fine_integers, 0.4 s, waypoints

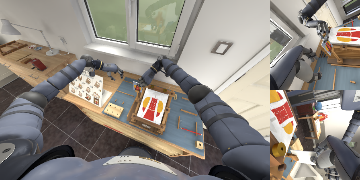R 566 18 1055, 8 66 -75, -98 18 5, 0, tips 15 38 123, 23 51 126, 4 50 125, -10 43 56, -22 41 51. L 589 186 1087, 9 -25 -96, -32 91 -26, 40, tips 15 -19 125, 24 -74 126, 6 -75 125, -10 -40 66, -21 -39 59. Base. Head 6 52. Camera 125 8 1558, 61 6 -79, 11 -99 0
56629,1812,105537,-16098,19614,6582,0,1507,3813,12344,2306,5103,12558,377,4983,12510,-983,4301,5605,-2190,4137,5074,58908,18635,108660,-5102,30211,-4043,4044,1504,-1907,12473,2398,-7432,12555,595,-7470,12483,-977,-3993,6620,-2141,-3924,5947,0,0,0,1054,9091

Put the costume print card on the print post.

56598,1823,105948,-16095,19614,6584,935,1515,3109,12333,2311,6046,12577,648,5890,12471,-988,4262,5703,-2132,4091,5152,58898,18617,108669,-5101,30211,-4039,4004,1557,-1939,12427,2398,-7417,12553,594,-7465,12487,-984,-3979,6566,-2120,-3904,5891,-3,-7,-1,1054,9086
